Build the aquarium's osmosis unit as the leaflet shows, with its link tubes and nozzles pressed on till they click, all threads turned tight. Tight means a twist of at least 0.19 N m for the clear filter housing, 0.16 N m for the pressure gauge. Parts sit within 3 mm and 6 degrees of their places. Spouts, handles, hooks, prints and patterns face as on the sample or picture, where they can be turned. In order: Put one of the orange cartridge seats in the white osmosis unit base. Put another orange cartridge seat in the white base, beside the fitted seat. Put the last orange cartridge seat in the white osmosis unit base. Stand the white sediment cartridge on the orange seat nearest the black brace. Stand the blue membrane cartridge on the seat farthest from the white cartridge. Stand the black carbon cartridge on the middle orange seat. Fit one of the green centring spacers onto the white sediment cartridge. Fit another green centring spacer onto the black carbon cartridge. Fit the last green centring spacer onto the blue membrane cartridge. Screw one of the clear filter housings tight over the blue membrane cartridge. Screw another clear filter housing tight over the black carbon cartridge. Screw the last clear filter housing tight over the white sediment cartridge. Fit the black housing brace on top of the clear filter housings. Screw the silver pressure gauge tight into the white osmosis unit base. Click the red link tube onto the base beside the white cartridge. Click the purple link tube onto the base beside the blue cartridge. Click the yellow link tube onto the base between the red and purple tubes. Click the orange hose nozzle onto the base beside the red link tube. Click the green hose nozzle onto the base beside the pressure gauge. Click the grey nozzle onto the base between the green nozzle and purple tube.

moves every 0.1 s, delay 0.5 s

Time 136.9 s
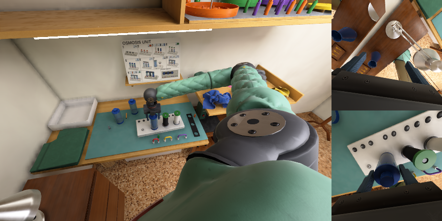C546 R477675392500600500595500531067e599584391 L339584219501600500573500568110e362520095 E457546

R502499500500450500500
R501499500500453500488e494495504
R501499500500473500500
R501498500500496500500
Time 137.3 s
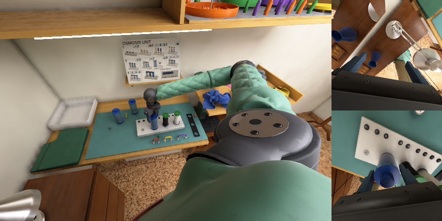C546 R477675392500600501550499586067e598582392 L339585219501600500573500568110e361520095 E457546

R501499499500523500500
R501499499500542500500
R501499499500551500500
R501499499500553500500
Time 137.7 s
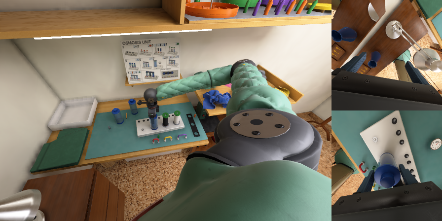C546 R477675392499600501483499599058e597579392 L339584219501600500573500568110e361520095 E457546

R501499498500553501500e497505500
R501499498500552501500
R501499498499553501500
R501499498499552501500
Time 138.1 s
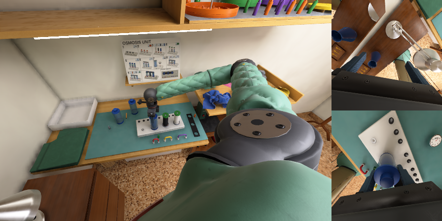C546 R477675392500600501524499597059e598581392 L339584219501600500573500568110e362520095 E457546

R501499498500552501500
R501499498500551501500e497505500
R501499498500547501500
R500499498500543501500
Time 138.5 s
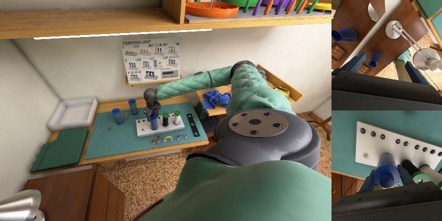C546 R477675392500600501585499552059e599583391 L339585219501600500573500568110e362520095 E457546

R500499498500541501500
R501499499500537501500
R501499499500524501500
R500499499500511501500
